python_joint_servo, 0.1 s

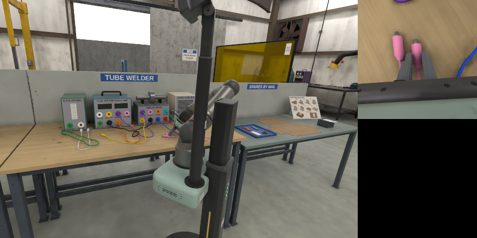R joints 114 54 67 123 -26 30 -66, 348 -309 17, 50 28 -82, 47 -88 -1, 16. Torso joints 519. Base. Camera -348 832 530, 46 -84 -28, -87 -49 5
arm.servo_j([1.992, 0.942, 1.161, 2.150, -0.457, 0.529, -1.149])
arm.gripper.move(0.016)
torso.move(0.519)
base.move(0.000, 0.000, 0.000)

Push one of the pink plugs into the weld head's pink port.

arm.servo_j([2.000, 0.934, 1.173, 2.147, -0.450, 0.541, -1.149])
arm.gripper.move(0.000)
